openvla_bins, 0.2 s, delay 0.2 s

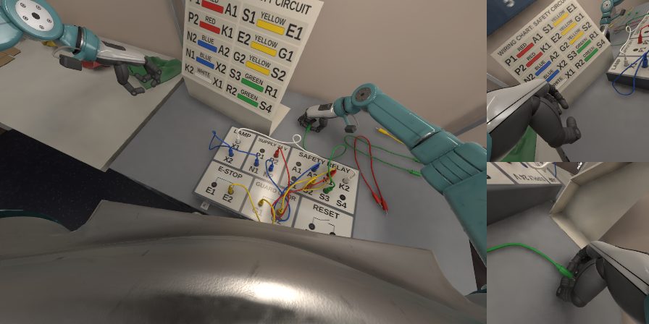R 267 -138 668, -1 44 90, -86 -46 22, 3, tips 18 34 107, 18 60 108, 6 43 74. L -280 -214 484, 8 52 85, -71 63 -32, 11, tips 18 -28 106, 18 -65 107, 7 -43 74. Base. Camera 1354, 0 -44 -90

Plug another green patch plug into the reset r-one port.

128 127 124 128 128 128 0 128 130 126 129 124 126 128 128 125 154 140 119 137 132 157 29 128 128 128 128 128 128 128 128 128 128 128 128
